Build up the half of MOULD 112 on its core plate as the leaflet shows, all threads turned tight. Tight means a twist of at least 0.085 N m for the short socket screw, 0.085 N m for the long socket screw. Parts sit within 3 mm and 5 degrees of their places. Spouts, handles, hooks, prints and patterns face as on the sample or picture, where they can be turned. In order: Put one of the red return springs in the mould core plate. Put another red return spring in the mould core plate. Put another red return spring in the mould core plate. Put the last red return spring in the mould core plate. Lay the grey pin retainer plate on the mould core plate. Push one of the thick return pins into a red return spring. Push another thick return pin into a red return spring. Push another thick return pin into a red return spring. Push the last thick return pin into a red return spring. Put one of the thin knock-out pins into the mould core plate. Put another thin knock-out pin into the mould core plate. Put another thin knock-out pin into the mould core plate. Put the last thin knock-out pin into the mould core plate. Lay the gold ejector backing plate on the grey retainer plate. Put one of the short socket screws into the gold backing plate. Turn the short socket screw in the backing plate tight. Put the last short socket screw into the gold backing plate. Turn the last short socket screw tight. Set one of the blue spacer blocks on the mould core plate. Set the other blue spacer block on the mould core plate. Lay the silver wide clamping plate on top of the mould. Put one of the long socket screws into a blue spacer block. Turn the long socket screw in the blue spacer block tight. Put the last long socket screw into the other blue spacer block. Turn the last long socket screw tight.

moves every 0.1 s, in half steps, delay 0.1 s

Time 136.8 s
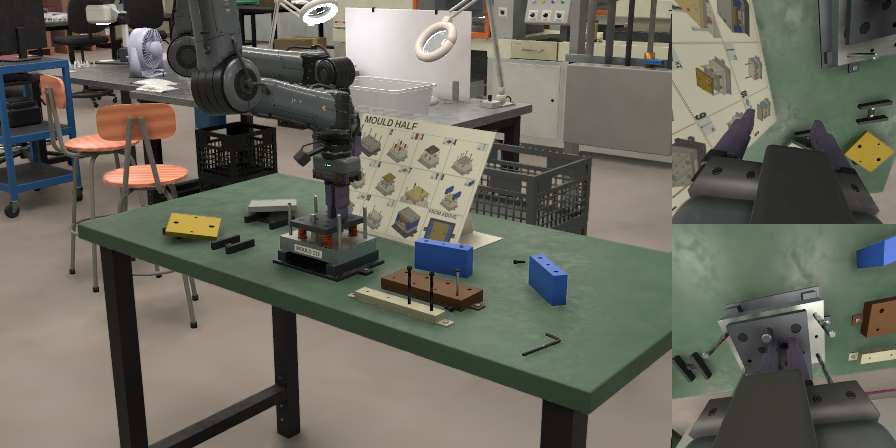C517 R498630695500600500573500432014e452550625 L498616749500600500410499457080e415549756

R511478489500510500500
R523484472500518500510
R539494452500524500500
R553502435500530500500
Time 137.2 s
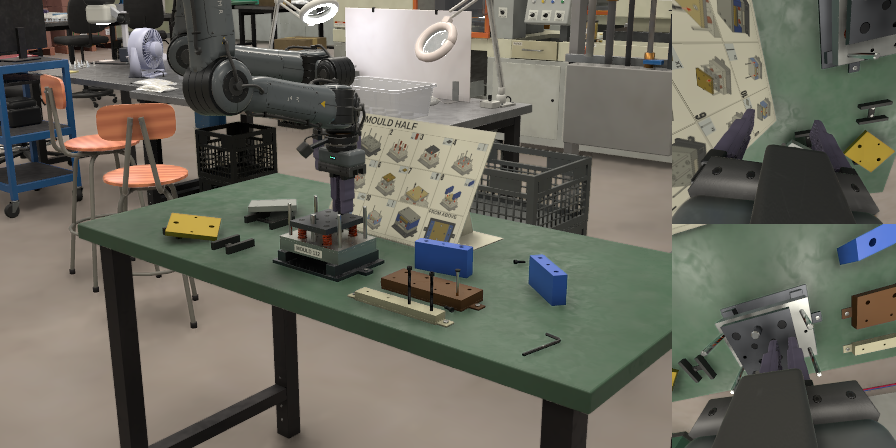C517 R502626691500600500566500425014e448550624 L498616749500600500410499457080e415549756

R561506426500532500500
R566508422500534500500
R566508422500536500500
R566506420500536500500
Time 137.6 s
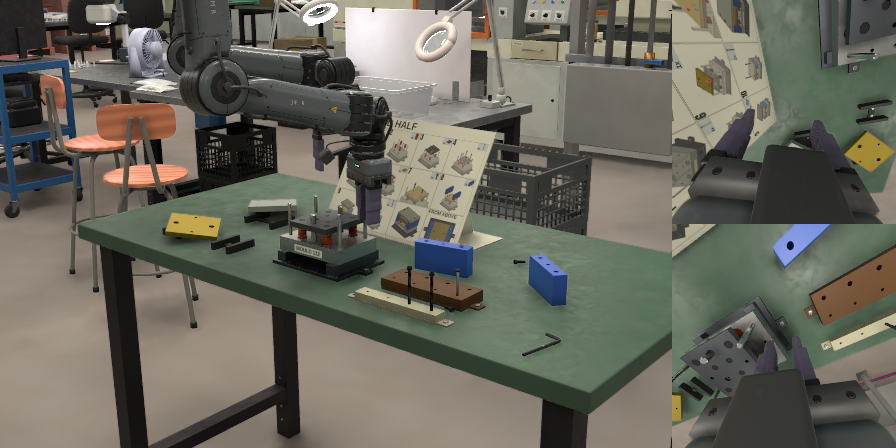C517 R515627674500600500545500411024e447550624 L498616749500600500410499457080e415549756

R566506420498534500500
R566506422498534498500
R568506422500536498500
R566506420500536500500
